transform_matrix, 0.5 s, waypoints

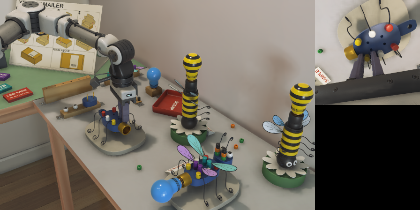R 658 -109 848, 0 -1 -100, 20 98 -1, 18. Base. Camera 134 -984 1493, 52 69 -51, 80 -60 0
matrix: -0.980 0.198 -0.004 0.658 0.198 0.980 -0.007 -0.109 0.002 -0.008 -1.000 0.848; gripper: 0.018
base: 0.000 0.000 0.000

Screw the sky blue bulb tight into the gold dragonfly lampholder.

matrix: -0.979 0.203 -0.006 0.670 0.203 0.979 -0.007 -0.096 0.004 -0.008 -1.000 0.886; gripper: 0.058
